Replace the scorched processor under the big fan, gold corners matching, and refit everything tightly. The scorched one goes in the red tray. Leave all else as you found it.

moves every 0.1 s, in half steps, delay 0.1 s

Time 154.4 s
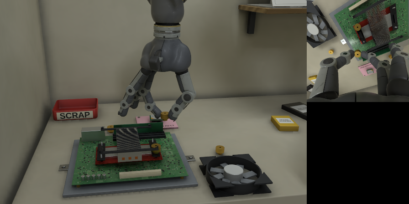C520 R508570430499600501410498544016t500479675i530597676m500518677r470595677e570436389

R574500546500592500500e516490488
R564512538500580500500
R550524529502562499500
R533536518500540497500
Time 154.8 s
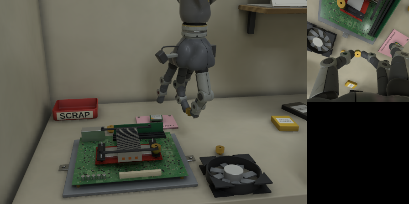C520 R523571439499600501456498590016t500479675i530597676m500518677r470595677e574433387

R518546512499522498500
R508558504500510500500
R503562500
R500554500
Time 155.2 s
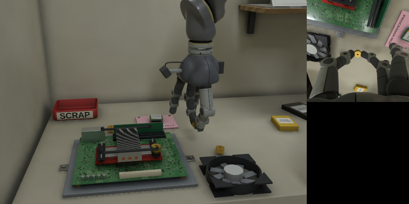C520 R527583441500600501471499596016t500479675i530597676m500518677r470595677e568438390

R501542502
R500522500
hold
hold
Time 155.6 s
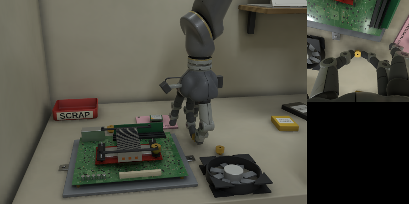C520 R527591441500600501471499596016t500479675i530597676m500518677r470595677e562442393

hold
hold
R502506499503502500500
R502512499506502501500
R500512500
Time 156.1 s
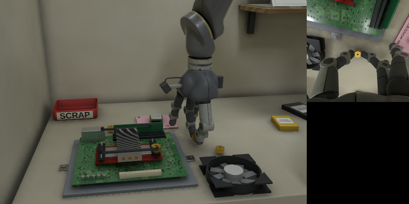C520 R527591441499600502471498596016t500479675i530597676m500518677r470595677e562442393

R500510500
R500506500
hold
hold
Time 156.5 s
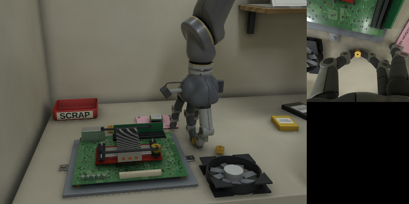C520 R527593441499600504472496596016t500479675i530597676m500518677r470595677e561443393

hold
Rt500510497i500499500m500485494
Rt500503499m500495498
Rt500499500i500501500m500501500
Rt500498500i500501500m500502500
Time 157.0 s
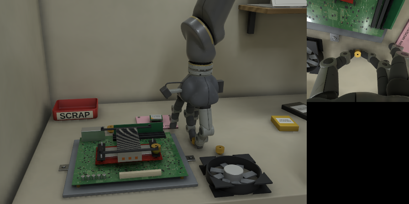C520 R527593441499600504472496596017t500478676i530596676m500519678r470595677e561443392

Rt500497500m500503500
Rt500496500m500503500
Rm500503500
Ri500510494m500503500r500511494
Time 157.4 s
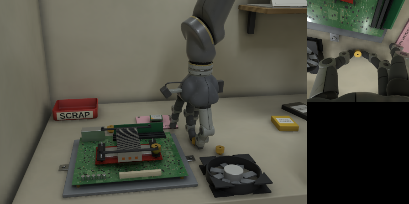C520 R527593441499600504472496596024t500475676i530597676m500522678r470595677e561443392

Rt500498500i500518489m500503500r500517491
Ri500520487r500521487
Ri500515489r500518487
Ri500511491r500512490
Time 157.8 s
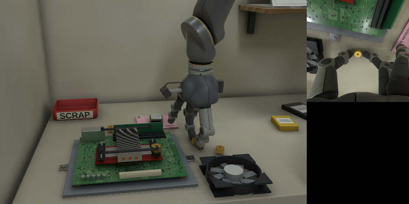C520 R527593441499600504472496596029t500473676i530615665m500525678r470614666e561443392

Rr500511491
Ri500505496
Rr500505496
R500498500r500503497
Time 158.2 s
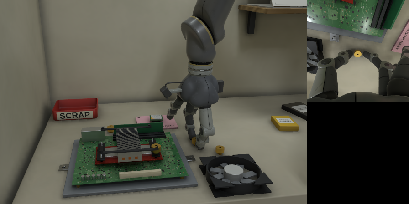C520 R527593441499600504472496596029t500473676i530624658m500525678r470623659e561443392

R500488500
R500474500
R500456500
R500444500
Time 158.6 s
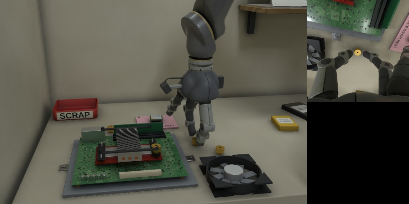C520 R527589441499600504472496596030t500473676i530624657m500525678r470624657e563442391

R500432500500496500500
R499428498499490498500
R494440492499474498500
R488458486499454498500
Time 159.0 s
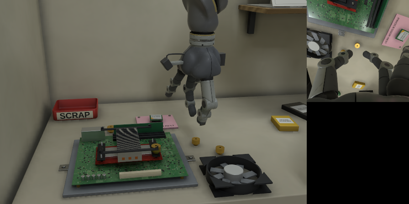C520 R527574440499600504466496594030t500473676i530624657m500525678r470625657e572435387

R482476481500432497500
R477492477500414500500
R476500473500404500500e506498513
R476500473499402498500e501500512
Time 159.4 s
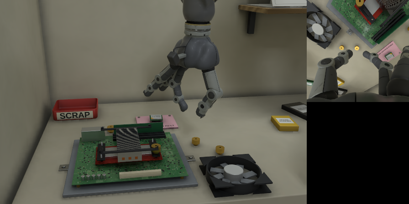C520 R522570436497600503420496560030t500473676i530624657m500525678r470625657e578431389

R475500471499404498500
R474502474500404500500
R474500474498404501500
R476500473499404498500
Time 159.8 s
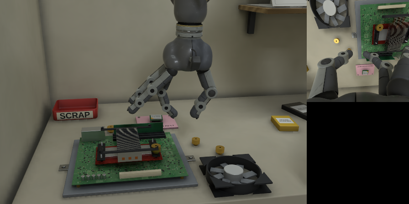C520 R517570430497600501401497488030t500473676i530624657m500525678r470625657e578431392

R476500473499404498500
R476500473500404500500
R476500473500404500500
R474500474500404500500
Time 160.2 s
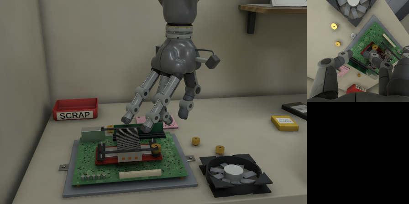C520 R511570423498600499436498423030t500473676i530624657m500525678r470625657e578432395

R474500474500404500500e490508510
R476500473500404500500
R475500471500402500500
R476500473500404500500
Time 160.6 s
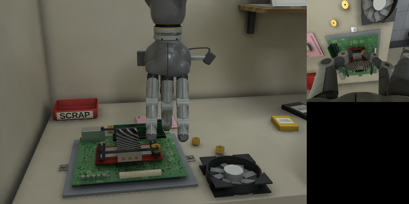C520 R506570417500600498506498400030t500473676i530624657m500525678r470625657e576434398

R475500476500410500500
R478502476500420500500
R487512485500448500500
R495524493500480500500
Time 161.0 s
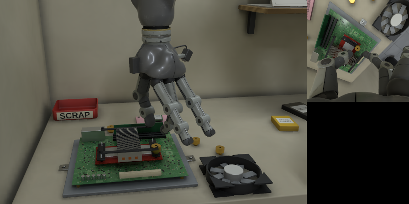C520 R501570412501600499565498424030t500473676i530624657m500525678r470625657e574436402

R499518498
R500504500500500500500
hold
R501500502
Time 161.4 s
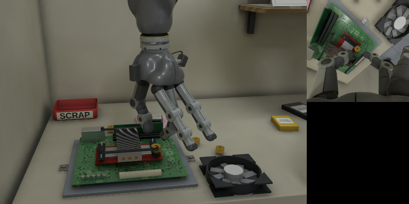C520 R500573411501600499569498428030t500473676i530624657m500525678r470625657e572438403

hold
hold
hold
R500512500498504501500
R500526500498508501500
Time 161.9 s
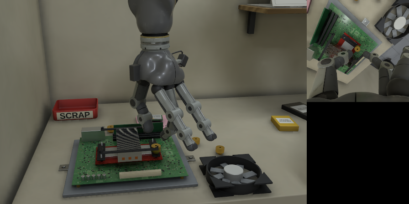C520 R500573412501600499569498428030t500473676i530624657m500525678r470625657e572438403

R501532502500510500500
R500530500500512500500
R500526500501510502500
R502522499501508502500
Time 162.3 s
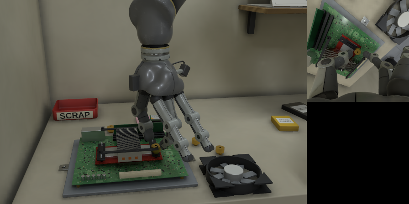C520 R500579412501600498563498422030t500473676i530624657m500525678r470625657e568440404

R500512500500506500500
R500504500
hold
hold
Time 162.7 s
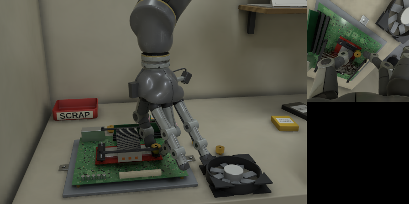C520 R500583412501600499560498420030t500473676i530624657m500525678r470625657e567441404

Rt500504500m500497500
Rm500496500
Rt500504500m500496500
Rt500504500m500496500
Rt500504500m500496500
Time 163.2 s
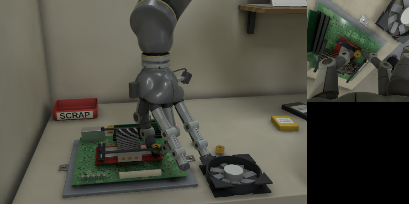C520 R500583412501600499560498420023t500476676i530624657m500522678r470625657e567441404

Rt500501500m500496500
Rt500503499i500499501m500495498r500499501
Rt500508497i500495504m500487495r500493506
Rt500514494i500493506m500480491
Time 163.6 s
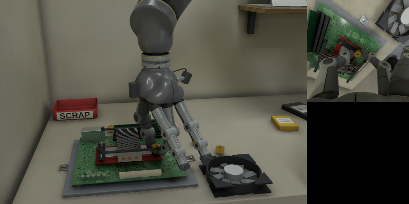C520 R500583412501600499560498420019t500477676i530624658m500519678r470624657e567441404

Ri500493506r500492506
R500498500500498500500t500514495i500492506m500481492r500492506
R500498500500486500500i500492506r500492506e500498497
R500498500500474500500i500492506r500492505
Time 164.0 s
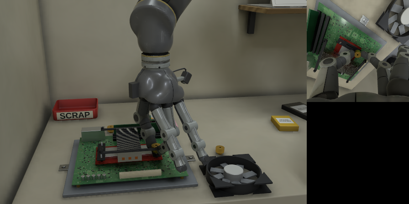C520 R500583412501600499561498421016t500479675i530615665m500518677r470615665e567441404

R500498500500468500500i500492505r500492505
R501498502500468500500i500493505r500492505
R500496500500480500500i500496502m500480492r500492505
R500496500500494500500i500497502r500492505
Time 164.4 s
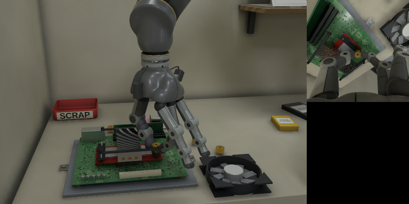C520 R500582412501600499578498437016t500479675i530607671m500518677r470605671e567441405

Ri500501499r500493504
hold
hold
R502488499
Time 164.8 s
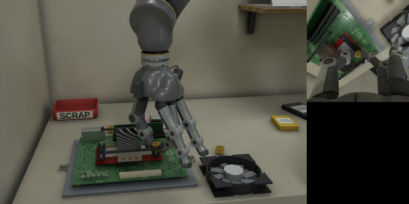C520 R500582412501600499578499438016t500479675i530602674m500518677r470598675e567441405

R502474499
R502456503
R504444512500504500500
R518456539500516500500
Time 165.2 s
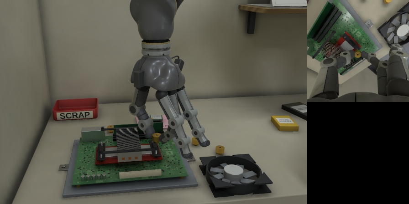C520 R501575412501600499578499438016t500479675i530603674m500518677r470597676e571439404

R533476567500528500500
R545490588499536498500
R551498599499540498500
R550500602500542500500
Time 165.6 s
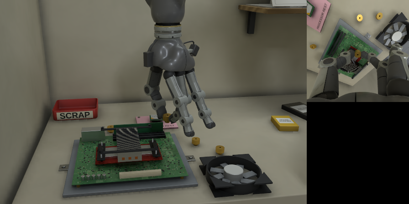C520 R509570428501600499562498421016t500479675i530603674m500518677r470597676e578435407

R550500602500542500500e517500520
R552500601500542500500
R551500599502542499500
R550500602502542499500
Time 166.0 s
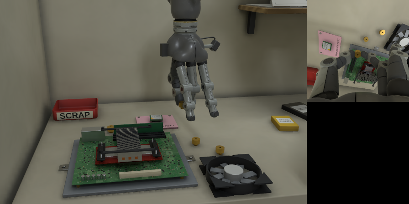C520 R520570451500600498533498406016t500479675i530603674m500518677r470597676e582435412

R548502599502540499500
R543510585502534499500
R535522566500526500500
R520536542500518500500
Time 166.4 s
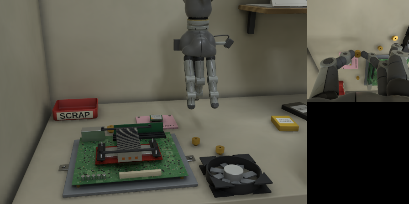C520 R530571471500600498505498400016t500479675i530603674m500518677r470597676e584437420

R512546524502510499500
R504556509503504500500
R501562502
R500556500
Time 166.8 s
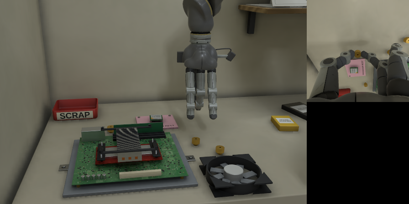C520 R532583476500600498498498400016t500479675i530603674m500518677r470597676e581443426

R500542500
R500522500
R502506499
Re495498496
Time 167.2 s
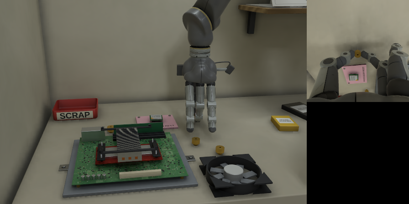C520 R532591476500600499498499400016t500479675i530603674m500518677r470597676e578447430

hold
hold
hold
hold
R500506500497500502500
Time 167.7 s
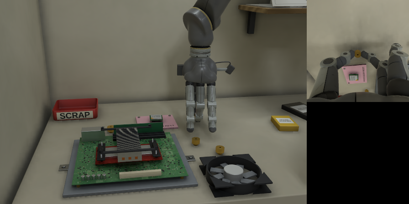C520 R532590476500600499498499400016t500479675i530603674m500518677r470597676e577447430

R501510502495500503500
R502512503
R501510502
hold
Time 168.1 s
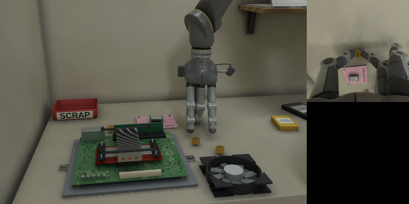C520 R533592476499600496498496400016t500479675i530603674m500518677r470597676e578448432

R500500500
hold
hold
Rt500510497i500504498m500485495
Rt500503499i500501499m500495498
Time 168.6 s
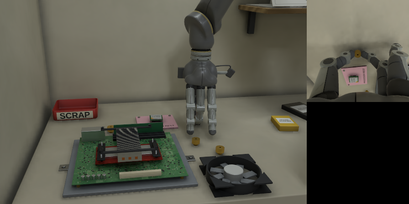C520 R533593476498600497498496400016t500479675i530603674m500518677r470597676e578448432

Rt500499500i500499500m500501500
Rt500498500i500499501m500502500
Rt500497500m500503500
Rt500496500
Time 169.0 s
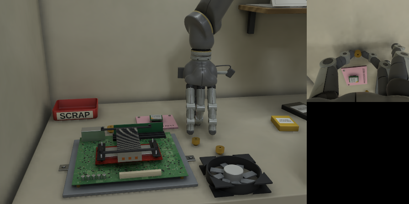C520 R533593476498600497498496400020t500478675i530603673m500521678r470597676e578448432

Ri500502499m500503500r500503498
Rt500497500i500510493r500513492
Ri500515490m500503500r500517490
Rt500498500i500510493r500516490
